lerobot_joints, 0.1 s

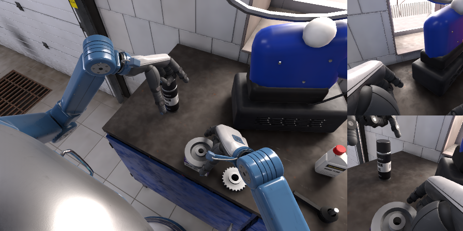R joints 6 42 -27 138 45 -68 41, 482 -84 958, -16 45 -88, 94 35 0, 91, tips 21 -10 177, 21 143 178, 9 62 96, -14 58 84, -31 58 75. L joints 26 29 -23 142 38 -98 63, 556 79 1118, 1 -48 -88, -100 0 -1, 94, tips 21 12 176, 21 -144 178, 9 -62 105, -14 -57 94, -30 -55 85. Torso joints 467. Camera 156 -217 1673, 46 36 -81, 52 -85 -9
{"right_j1.pos": 5.9, "right_j2.pos": 42.4, "right_j3.pos": -26.6, "right_j4.pos": 137.8, "right_j5.pos": 44.8, "right_j6.pos": -68.2, "right_j7.pos": 41.4, "right_grip.pos": 67, "right_thumb_x.pos": 21.2, "right_thumb_y.pos": -10.1, "right_thumb_z.pos": 176.7, "right_index_x.pos": 20.8, "right_index_y.pos": 142.7, "right_index_z.pos": 177.6, "right_middle_x.pos": 9.2, "right_middle_y.pos": 61.6, "right_middle_z.pos": 95.8, "right_ring_x.pos": -14.3, "right_ring_y.pos": 57.6, "right_ring_z.pos": 84.4, "right_little_x.pos": -31.2, "right_little_y.pos": 57.6, "right_little_z.pos": 75.4, "left_j1.pos": 25.9, "left_j2.pos": 29.2, "left_j3.pos": -22.8, "left_j4.pos": 142.1, "left_j5.pos": 38.4, "left_j6.pos": -98.4, "left_j7.pos": 63.3, "left_grip.pos": 69, "left_thumb_x.pos": 21.5, "left_thumb_y.pos": 11.8, "left_thumb_z.pos": 176.4, "left_index_x.pos": 21.1, "left_index_y.pos": -143.8, "left_index_z.pos": 177.6, "left_middle_x.pos": 9.2, "left_middle_y.pos": -62.2, "left_middle_z.pos": 105.4, "left_ring_x.pos": -14.0, "left_ring_y.pos": -57.1, "left_ring_z.pos": 93.8, "left_little_x.pos": -30.0, "left_little_y.pos": -55.2, "left_little_z.pos": 84.7, "t1.pos": 467.2}

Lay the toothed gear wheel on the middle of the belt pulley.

{"right_j1.pos": 5.2, "right_j2.pos": 46.8, "right_j3.pos": -22.4, "right_j4.pos": 138.3, "right_j5.pos": 50.6, "right_j6.pos": -66.7, "right_j7.pos": 40.2, "right_grip.pos": 64, "right_thumb_x.pos": 21.1, "right_thumb_y.pos": -7.7, "right_thumb_z.pos": 176.0, "right_index_x.pos": 20.8, "right_index_y.pos": 140.7, "right_index_z.pos": 177.6, "right_middle_x.pos": 9.2, "right_middle_y.pos": 61.6, "right_middle_z.pos": 103.8, "right_ring_x.pos": -14.3, "right_ring_y.pos": 57.6, "right_ring_z.pos": 88.3, "right_little_x.pos": -30.2, "right_little_y.pos": 55.6, "right_little_z.pos": 83.4, "left_j1.pos": 25.9, "left_j2.pos": 29.2, "left_j3.pos": -22.8, "left_j4.pos": 142.1, "left_j5.pos": 38.3, "left_j6.pos": -98.4, "left_j7.pos": 63.3, "left_grip.pos": 68, "left_thumb_x.pos": 21.4, "left_thumb_y.pos": 11.6, "left_thumb_z.pos": 176.9, "left_index_x.pos": 21.1, "left_index_y.pos": -143.4, "left_index_z.pos": 177.3, "left_middle_x.pos": 9.3, "left_middle_y.pos": -62.2, "left_middle_z.pos": 105.6, "left_ring_x.pos": -14.0, "left_ring_y.pos": -57.2, "left_ring_z.pos": 93.9, "left_little_x.pos": -30.0, "left_little_y.pos": -55.7, "left_little_z.pos": 84.1, "t1.pos": 467.3}
